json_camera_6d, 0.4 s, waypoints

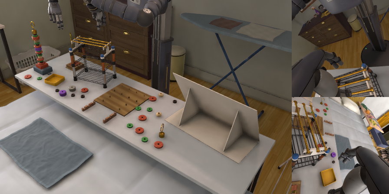R -542 -457 1785, -1 82 57, 33 54 -78, 75, tips 15 1 124, 24 92 125, 6 92 125, -10 40 66, -21 39 60. L -264 -419 1662, -1 83 56, -18 55 -81, 62, tips 15 -8 125, 24 -85 126, 6 -85 125, -10 -40 66, -22 -39 59. Base. Camera 982, 0 -82 -57
{"right": {"position": [-0.542, -0.457, 1.785], "rotation": [0.946, -0.176, 0.274, 0.325, 0.538, -0.778], "gripper": 0.075, "thumb": [0.015, 0.001, 0.124], "index": [0.024, 0.092, 0.125], "middle": [0.006, 0.092, 0.125], "ring": [-0.010, 0.040, 0.066], "little": [-0.021, 0.039, 0.060]}, "left": {"position": [-0.264, -0.419, 1.662], "rotation": [0.984, 0.109, -0.143, -0.179, 0.553, -0.813], "gripper": 0.062, "thumb": [0.015, -0.008, 0.125], "index": [0.024, -0.085, 0.126], "middle": [0.006, -0.085, 0.125], "ring": [-0.010, -0.040, 0.066], "little": [-0.022, -0.039, 0.059]}, "base": [0.000, 0.000, 0.000]}

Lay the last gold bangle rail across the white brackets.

{"right": {"position": [-0.536, -0.534, 1.801], "rotation": [0.966, -0.143, 0.215, 0.259, 0.546, -0.797], "gripper": 0.075, "thumb": [0.015, 0.001, 0.124], "index": [0.024, 0.091, 0.125], "middle": [0.006, 0.092, 0.125], "ring": [-0.010, 0.040, 0.066], "little": [-0.022, 0.039, 0.059]}, "left": {"position": [-0.214, -0.407, 1.606], "rotation": [0.999, -0.015, 0.029, 0.032, 0.564, -0.825], "gripper": 0.062, "thumb": [0.015, -0.008, 0.125], "index": [0.024, -0.085, 0.126], "middle": [0.006, -0.085, 0.125], "ring": [-0.010, -0.040, 0.066], "little": [-0.021, -0.039, 0.059]}, "base": [0.000, 0.000, 0.000]}
